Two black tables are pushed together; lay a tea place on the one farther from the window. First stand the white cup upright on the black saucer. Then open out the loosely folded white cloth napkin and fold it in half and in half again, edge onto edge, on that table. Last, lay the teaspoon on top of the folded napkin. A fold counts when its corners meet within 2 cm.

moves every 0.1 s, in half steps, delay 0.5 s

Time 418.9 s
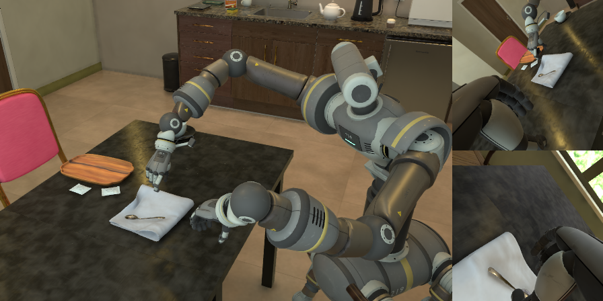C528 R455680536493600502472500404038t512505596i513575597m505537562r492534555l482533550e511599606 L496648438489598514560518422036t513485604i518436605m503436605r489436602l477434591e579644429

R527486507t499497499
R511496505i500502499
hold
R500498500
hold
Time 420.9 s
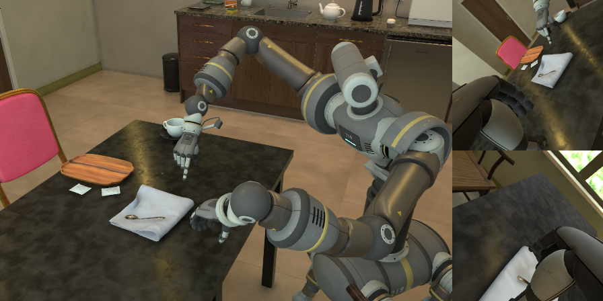C528 R474670541500600500467500406059t513489603i513585605m505537562r492534555l482533550e522585614 L496648438489598514560518422036t513485604i518436605m503436605r489436602l477434591e579644429

done
